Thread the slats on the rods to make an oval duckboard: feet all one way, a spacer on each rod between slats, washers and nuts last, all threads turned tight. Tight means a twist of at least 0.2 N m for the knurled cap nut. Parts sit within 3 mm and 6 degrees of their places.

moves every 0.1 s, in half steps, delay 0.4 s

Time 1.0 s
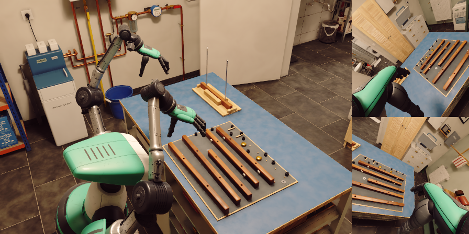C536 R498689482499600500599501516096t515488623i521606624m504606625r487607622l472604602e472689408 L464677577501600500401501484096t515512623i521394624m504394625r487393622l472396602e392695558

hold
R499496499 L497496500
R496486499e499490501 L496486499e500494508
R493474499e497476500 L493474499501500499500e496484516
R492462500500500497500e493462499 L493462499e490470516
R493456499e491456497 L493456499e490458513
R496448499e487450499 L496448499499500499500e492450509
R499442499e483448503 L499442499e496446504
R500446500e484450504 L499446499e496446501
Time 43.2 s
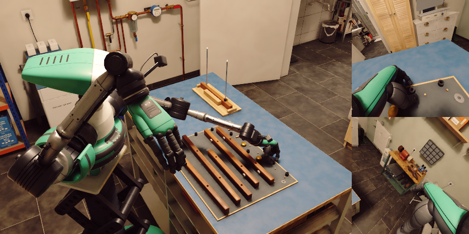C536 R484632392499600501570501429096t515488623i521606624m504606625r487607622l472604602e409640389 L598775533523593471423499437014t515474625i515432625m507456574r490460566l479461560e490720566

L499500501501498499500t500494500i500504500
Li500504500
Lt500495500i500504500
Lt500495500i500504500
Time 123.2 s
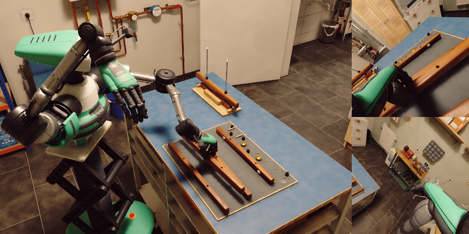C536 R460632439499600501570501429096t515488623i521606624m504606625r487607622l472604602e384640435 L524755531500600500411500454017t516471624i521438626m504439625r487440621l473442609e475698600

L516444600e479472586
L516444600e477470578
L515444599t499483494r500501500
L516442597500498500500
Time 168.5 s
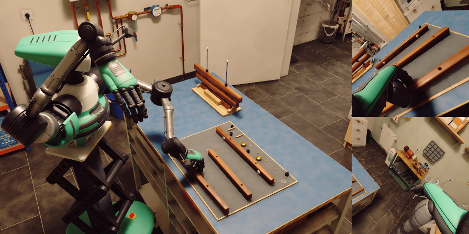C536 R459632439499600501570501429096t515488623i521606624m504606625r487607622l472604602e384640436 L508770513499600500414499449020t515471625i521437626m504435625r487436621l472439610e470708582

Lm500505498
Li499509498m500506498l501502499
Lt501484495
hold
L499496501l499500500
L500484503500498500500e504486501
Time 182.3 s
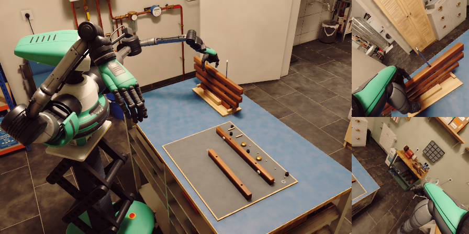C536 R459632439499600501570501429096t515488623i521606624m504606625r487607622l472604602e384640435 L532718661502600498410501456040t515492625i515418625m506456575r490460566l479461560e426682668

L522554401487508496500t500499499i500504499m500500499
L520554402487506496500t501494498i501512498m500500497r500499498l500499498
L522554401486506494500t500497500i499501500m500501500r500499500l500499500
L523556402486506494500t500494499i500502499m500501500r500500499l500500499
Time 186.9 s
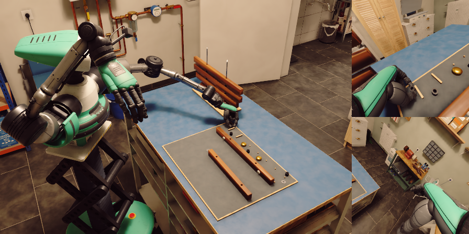C536 R460632439499600501570501429096t515488623i521606624m504606625r487607622l472604602e384640436 L561774604510593465404500472003t516466624i516440625m506456572r490459563l479461557e457704644

hold
hold
hold
hold
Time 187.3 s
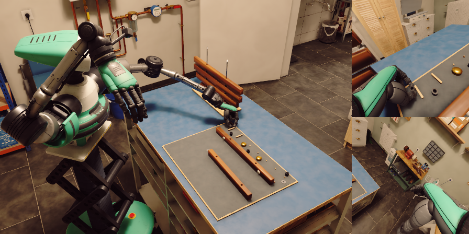C536 R459632439499600501570501429096t515488623i521606624m504606625r487607622l472604602e384640435 L561774604511593465404500472003t516466625i516440626m506456568r490459561l479460555e457704644

hold
L497480503499498499500
L496460507
L492432517499494501500e486466526
L486416528499492501500
L478408545500488500500
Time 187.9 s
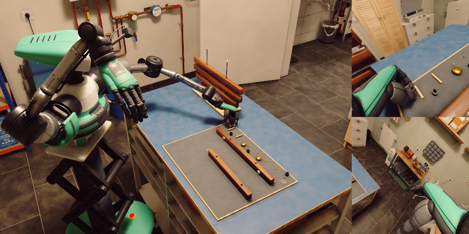C536 R460632439499600501570501429096t515488623i521606624m504606625r487607622l472604602e384640435 L560773604511593465404500471003t516466625i516440626m506456568r490459560l479459555e456704645

L469416560500484500500
L464424574501478501500t500493498
L460430584500476503500i500506498r499500499
L458432588499476501500t501492498i501507498m500500499l500500499
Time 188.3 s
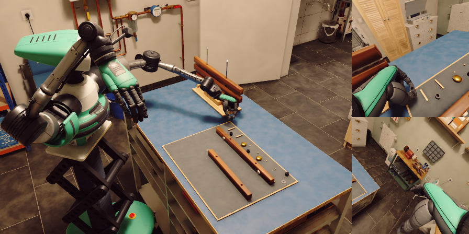C536 R460632439499600501570501429096t515488623i521606624m504606625r487607622l472604602e384640435 L558757609513593465406500466003t516466625i516440626m506456568r490459560l479459555e452697652

L457432589499476501500i501508498m500500498r500499498
L455432588501474501500m500500497r500499498l500500498
L458432588501474501500
L458432588500474500500
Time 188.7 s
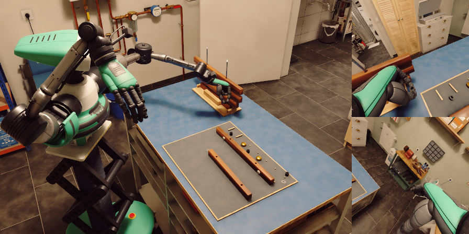C536 R460632439499600501570501429096t515488623i521606624m504606625r487607622l472604602e384640435 L550742626519593467413500451003t516466625i516440625m506456568r490459560l478459554e440689661

L458432588499474501500
L458434588499474501500
L458432588500476500500t500491497m500499499r500500499l501499499
L458432588501476501500t499493498i501507498m500499500e459492510
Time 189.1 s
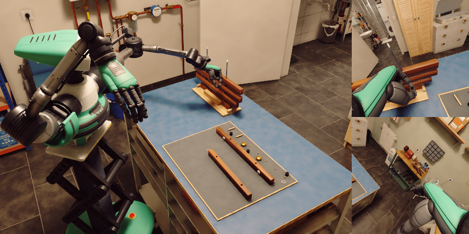C536 R459632439499600501570501429096t515488623i521606624m504606625r487607622l472604602e384640435 L541728644525593471424500436003t516466625i516440626m507456565r490458558l478459553e428683667

L458432588501474501500t500495498i501505498m500500501r500500501l501500501
L458434588501474501500t500495499m500501502l500501502
L461432588501474501500i501505499m500501502r500501502
L465436587500474500500m500500502
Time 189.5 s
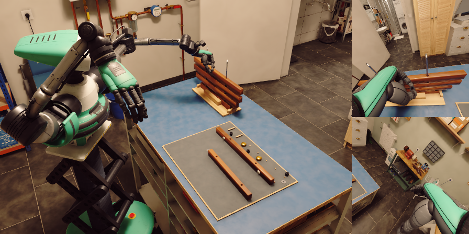C536 R459632439499600501570501429096t515488623i521606624m504606625r487607622l472604602e384640435 L532714662529592476436500423003t516466625i516440626m507455564r490458557l479459552e418680670

L474440584500474500500
L492452579500474500500
L513466572501476501500
L527484561501478501500
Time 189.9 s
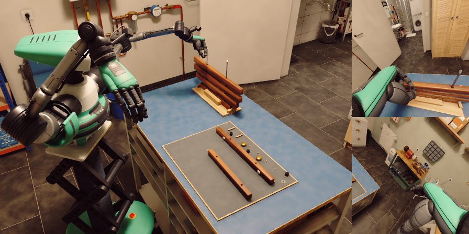C536 R459632439499600501570501429096t515488623i521606624m504606625r487607622l472604602e384640435 L524700680533593482452500412003t516466625i516440626m507456567r490459559l478460554e413678671

L534500548501482499500t500494498i501506498r500500501l501500501
L526512528501488499500t500493498i501507498
L513514510i501508498m500500499r500499499l501500500
L504510501i500507498
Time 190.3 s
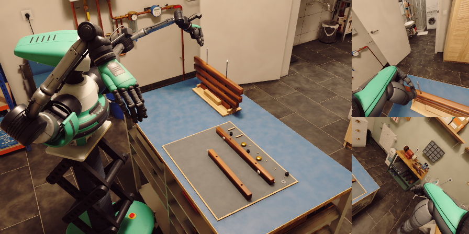C536 R459632439499600501570501429096t515488623i521606624m504606625r487607622l472604602e384640435 L525693695535593487467499406003t516466625i516440626m507456567r490459559l478460554e420679669

Lt500495498i500505498r500500499l500500499
hold
Lm500500501r500500501l500500501
hold
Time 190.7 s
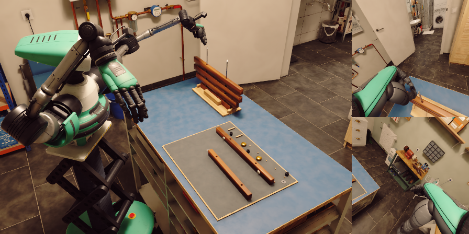C536 R460632439499600501570501429096t515488623i521606624m504606625r487607622l472604602e384640435 L528695699536593489472499404003t516466625i516440626m507456567r490458559l479460554e424680668

hold
L503498494
L507498487
L513500482
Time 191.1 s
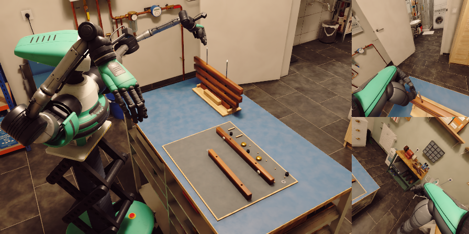C536 R460632439499600501570501429096t515488623i521606624m504606625r487607622l472604602e384640435 L528695699536593489472500404003t516466624i516440625m507456567r490458560l479460554e424680668

L514504483
L510510490
L504514499
L500520503
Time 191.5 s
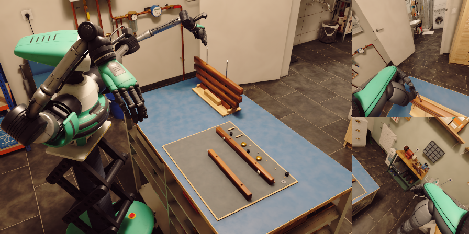C536 R459632439499600501570501429096t515488623i521606624m504606625r487607622l472604602e384640435 L530695697536593489472500404003t516466624i516440625m507456568r490458560l479460555e425680668

L500532503
L500562500
L500588500
L500602500
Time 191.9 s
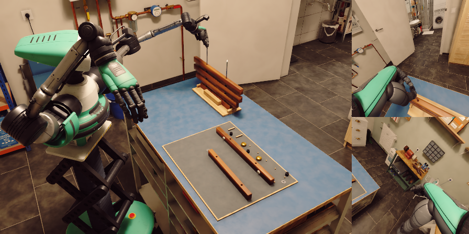C536 R460632439499600501570501429096t515488623i521606624m504606625r487607622l472604602e384640435 L531698696536593489472500404003t516466624i516440625m507456568r490458560l479460555e426681668

L500598500499500501500
L499574499
L499544499t500494499i501506499
L497518500
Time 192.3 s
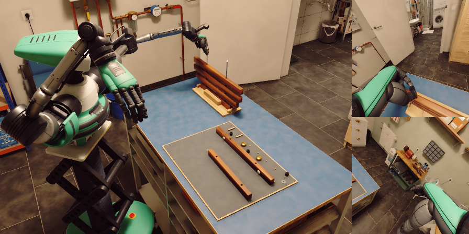C536 R459632439499600501570501429096t515488623i521606624m504606625r487607622l472604602e384640435 L531714697536593490473500404003t516466624i516440625m507456568r490458560l479460555e422680669

Lt500495499
L500500500
hold
Lt500496499i501504499
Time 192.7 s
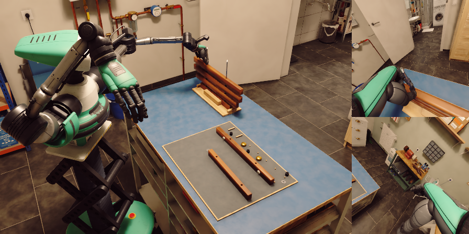C536 R460632439499600501570501429096t515488623i521606624m504606625r487607622l472604602e384640435 L531725697536593490473500404003t516466625i516440626m507456568r490458560l479460555e422680669

L500500500t500499500i500501500
Lt500501500i500499500
Lt500501500i500499500
Lt500502500i500498500
Lt500503500i499497500
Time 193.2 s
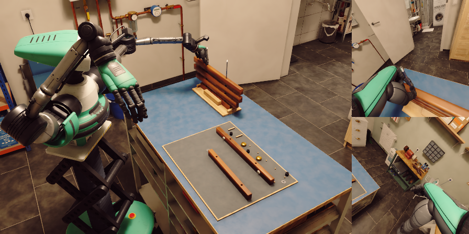C536 R459632439499600501570501429096t515488623i521606624m504606625r487607622l472604602e384640435 L531725697536593490473500404004t515467625i516439626m507456568r490458560l479460555e422680669

Lt500505500i499494500m500500501r500500501l500500501
Lt500505499i499492499m500500502r500500502l500500502
hold
Lt500502500i500498500m500500502r500500502l500500502
L497498500i500501500m499500502r500500502
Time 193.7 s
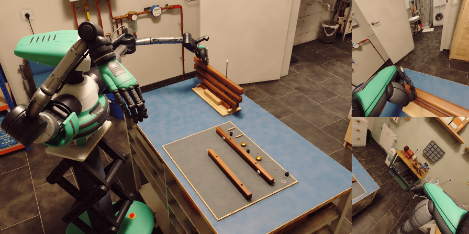C536 R459632439499600501570501429096t515488623i521606624m504606625r487607622l472604602e384640435 L531725697536593490473500404009t515470625i515437626m507456568r490458560l479460555e422680669

L489496503i500502500m499500502l500500502
L476494504m500500502r500500502
L456492502m500500502r500501501e455490509
L441492495m500500502r500501501l501501501
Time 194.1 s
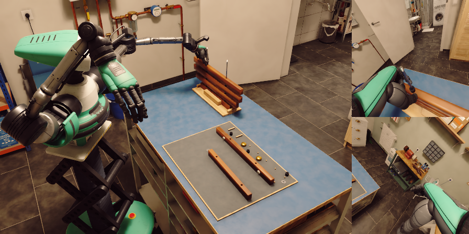C536 R459632439499600501570501429096t515488623i521606624m504606625r487607622l472604602e384640435 L531725697536593490473500404016t515474624i515431626m507456570r490458563l478460557e421680669

L446494489m500500502r500501501
L462498488
L482498490
hold
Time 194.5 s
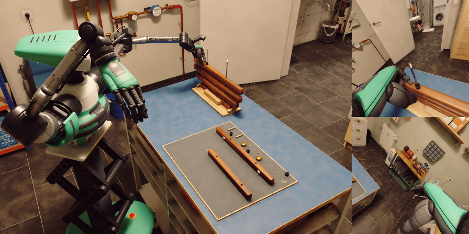C536 R460632439499600501570501429096t515488623i521606624m504606625r487607622l472604602e384640435 L523723697536593490473500404015t515474625i515432625m506456573r490459565l478460559e413678671

hold
hold
hold
B503497500
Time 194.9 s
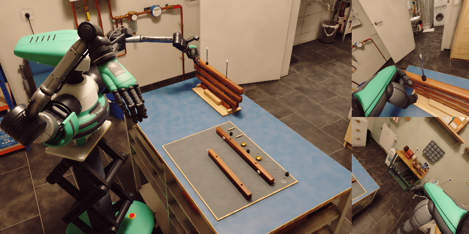C536 R459632439499600501570501429096t515488623i521606624m504606625r487607622l472604602e384640435 L518723695536593490473500404015t515474625i515432625m506456574r490459566l479461560e408676671

B508492500
B514485500
L504498493 B520479500
B526474500
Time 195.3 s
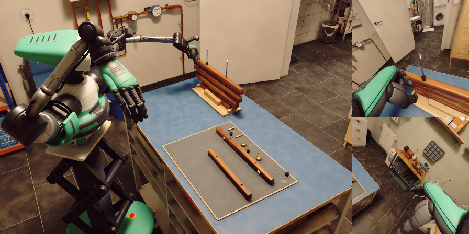C536 R459631439499600501570501429096t515488623i521606624m504606625r487607622l472604602e384640435 L518723695536593490473500404015t515474625i515432625m506456574r490459566l479461560e408676671

B531469500
B535465499
B539461499
B542458500
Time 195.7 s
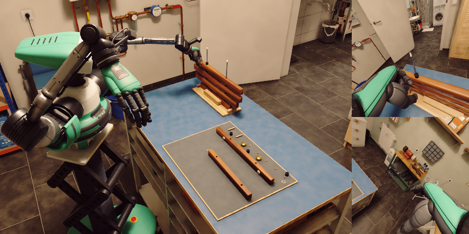C536 R464631429499600500570501429096t515488623i521606624m504606625r487607622l472604602e389640425 L523723685536593490473500404015t515474625i515432625m506456574r490459566l479461560e414676661

B544455500
B546454500
B546453500
B546454500
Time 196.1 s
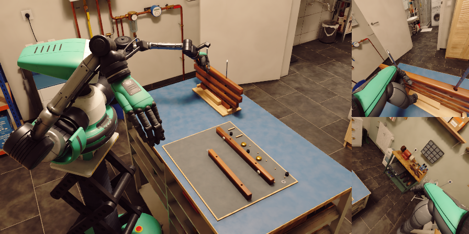C536 R475631409499600501570501429096t515488623i521606624m504606625r487607622l472604602e399640405 L534723665536593490473500404015t515474625i515432625m506456574r490459566l479461560e424676641

B544455499
B542458499
B539460500
B536464500
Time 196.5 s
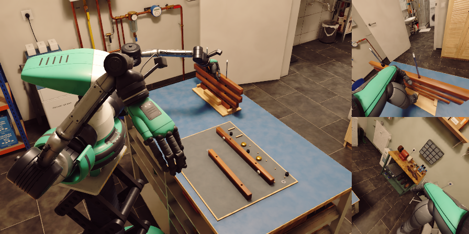C536 R488632385499600501570501429096t515488623i521606624m504606625r487607622l472604602e412640382 L547723641536593490473500404015t515474625i515432625m506456574r490459566l479461560e437676617

B531468500
B526474500
B521479500
B515485500
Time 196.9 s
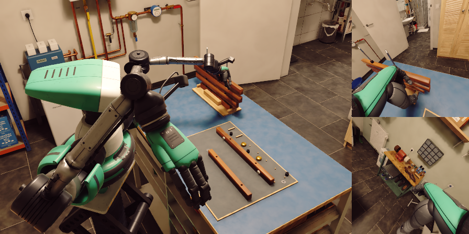C536 R499632364499600501570501429096t515488623i521606624m504606625r487607622l472604602e423640361 L558723620536593490472500404015t515474625i515432625m506456574r490459566l479461560e448676596

B509491500
hold
hold
hold
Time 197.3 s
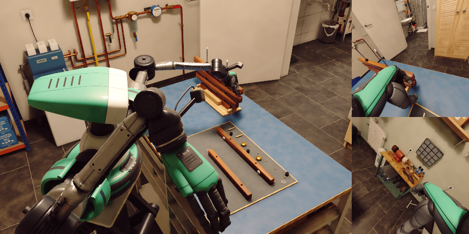C536 R505632352499600501570501429096t515488623i521606624m504606625r487607622l472604602e429640349 L564723608536593490472500404015t515474625i515432625m506456574r490459566l479461560e454676585

hold
hold
hold
hold
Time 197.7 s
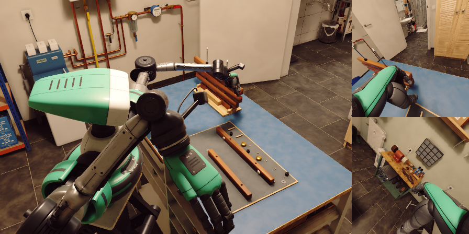C536 R505632352499600501570501429096t515488623i521606624m504606625r487607622l472604602e429640348 L564723608536593490472500404015t515474625i515432625m506456574r490459566l479461560e454676584

hold
hold
hold
L508504483500506500500t500499500i500501500
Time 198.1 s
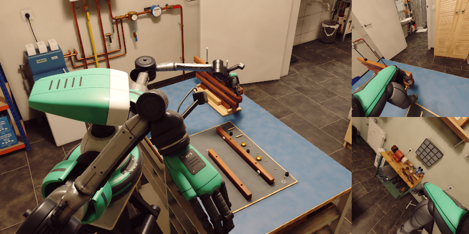C536 R505632351499600501570501429096t515488623i521606624m504606625r487607622l472604602e429640348 L564723607536593490472500404015t515474625i515432625m506456574r490459566l479461560e454676584

L517512463500514500500
L528522435500526500500
L536530415500536500500
L542536401500540500500
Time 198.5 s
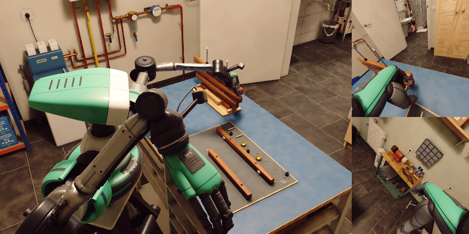C536 R505632352499600501570501429096t515488623i521606624m504606625r487607622l472604602e429640348 L565723607536593489471500404015t515474625i515432625m506456574r490459566l479461560e455676584

L543536399500540500500
L544534398500540500500
L546534399499542499500
L546534399499542499500
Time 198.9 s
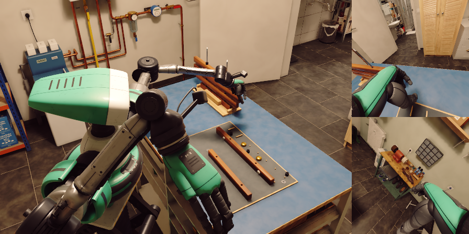C536 R505632352499600501570501429096t515488623i521606624m504606625r487607622l472604602e429640348 L572729590532593482450500413014t515473625i515433625m506456574r490459566l479461560e459677584

L545534401500540500500
L545532401500540500500
L546534399499540499500
L546534399499542499500
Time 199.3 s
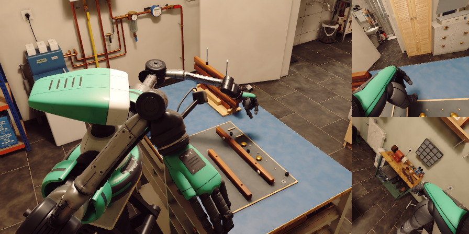C536 R505632352499600501570501429096t515488623i521606624m504606625r487607622l472604602e429640348 L581737569525593473427500432014t515473625i515433625m506456574r490459566l479461560e468681582

L545534401501540499500
L545534401501540499500
L545534401499540499500
L545538406499540499500e567530449
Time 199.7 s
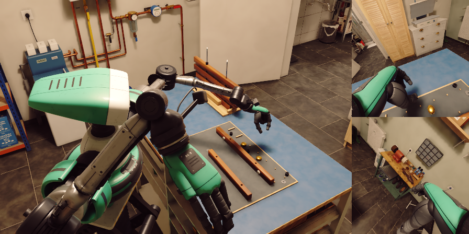C536 R505632352499600501570501429096t515488623i521606624m504606625r487607622l472604602e429640348 L591744548516593466410500456014t515473625i515433625m506456574r490459566l479461560e480687578

L542544415501540499500
L533552429501538499500
L526556445499534499500
L518542465499524499500
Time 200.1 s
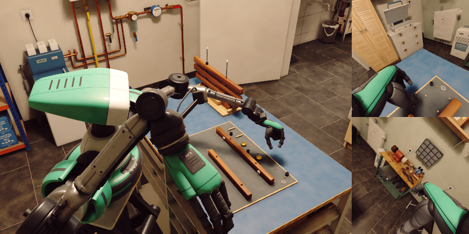C536 R505632352499600501570501429096t515488623i521606624m504606625r487607622l472604602e429640348 L600752527506593463401499484014t515473625i515433625m506456574r490459566l479461560e494694568

L510524479501514499500
L503508491501506499500
L501502496
hold
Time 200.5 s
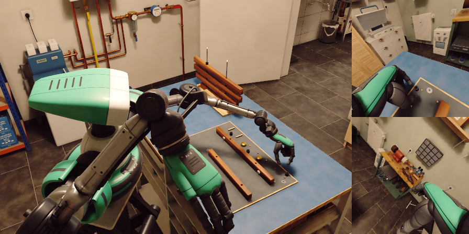C536 R505632352499600501570501429096t515488623i521606624m504606625r487607622l472604602e429640348 L605763515497593462400500508014t515473625i515433625m506456574r490459566l479461560e503701557

L500500500500500500500
hold
hold
L507508501
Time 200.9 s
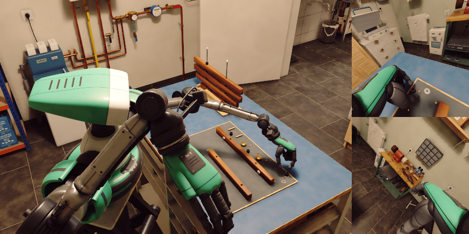C536 R505632352499600501570501429096t515488623i521606624m504606625r487607622l472604602e429640348 L606764514496593463401500511014t515473625i515433625m506456574r490459566l479461560e504702556

L513520501
L517534497
L518542498
L513538498
L506526500
L500512500
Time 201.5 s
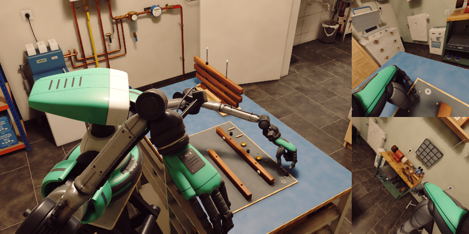C536 R505632352499600501570501429096t515488623i521606624m504606625r487607622l472604602e429640348 L607767514496593463401500511014t515473625i515433625m506456574r490459566l479461560e506704552

hold
hold
hold
hold
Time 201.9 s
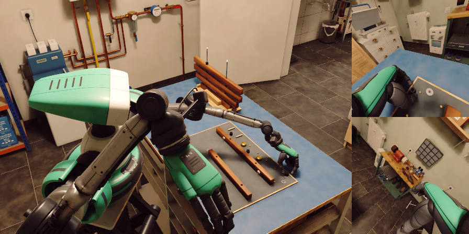C536 R505632352499600501570501429096t515488623i521606624m504606625r487607622l472604602e429640348 L610774514496593463401500511014t515473625i515433625m506456574r490459566l479461560e508708548

Lt500497500i500503500
Lt500495500i500505500
Lt500495500i500505500
Lt499495500i500505500
Lt500495500i501505500
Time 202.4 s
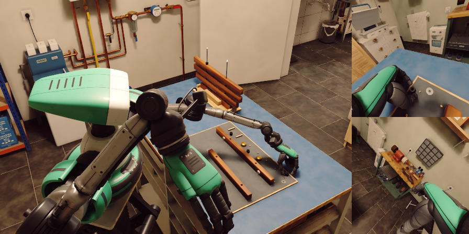C536 R505632352499600501570501429096t515488623i521606624m504606625r487607622l472604602e429640348 L610774514496593463401500511013t515473625i515433625m506456574r490459566l479461560e508708548

Lt500495500i501505500
Lt500496499i500504499
Lt501493497i501507497m500500497r500500498l500500498
Lr500500497
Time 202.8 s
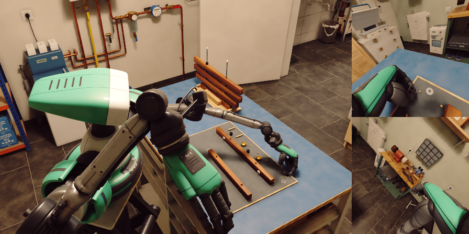C536 R505632352499600501570501429096t515488623i521606624m504606625r487607622l472604602e429640348 L609774514496593463401500511005t515467625i515439626m506456574r490459566l479461560e508707548

Lt501490497i502509497m500500497l501500497
Li501509498m500500497r500500497
Lm500500497r500500497l501500498
Lm500500497l500500498
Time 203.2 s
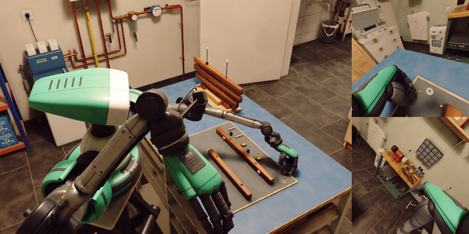C536 R505632352499600501570501429096t515488623i521606624m504606625r487607622l472604602e429640348 L609774514496593463401500511004t515466624i516440625m506456572r490459564l479461558e508707548

L499496499m500500497r500500497l500500498
L499482501500498500500
L497462506m500500497r499499498l500499498
L490436518500494500500
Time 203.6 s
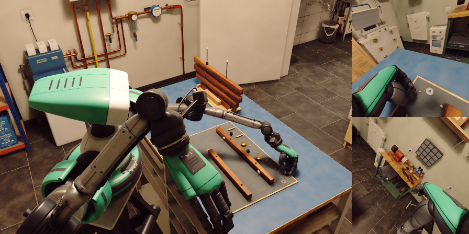C536 R505632352499600501570501429096t515488623i521606624m504606625r487607622l472604602e429640348 L609774514496593463401500511003t516466624i515440626m507456568r491460561l479461555e508707548

L483420531500488500500e474452555
L474418553500482500500r500499499l500499499
L467426565499476501500
L458438580499470501500
